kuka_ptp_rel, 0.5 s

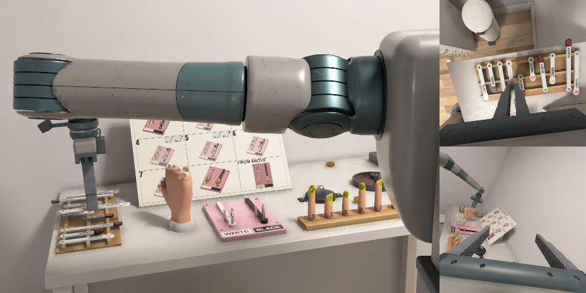R joints 36 25 -4 130 -94 70 -33, 546 -79 342, 35 94 -7, 87 -29 40, 128. L joints 55 99 -67 91 95 -79 -79, 372 743 63, -1 -1 -100, 95 33 -1, 11. Torso joints 623. Camera -738 311 498, 96 11 -26, 10 -99 -4

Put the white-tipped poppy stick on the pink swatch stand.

L: PTP_REL {A1 3.22, A2 1.00, A3 5.44, A4 4.10, A5 -0.32, A6 -8.16, A7 15.39}
L: GRIP(0.0)
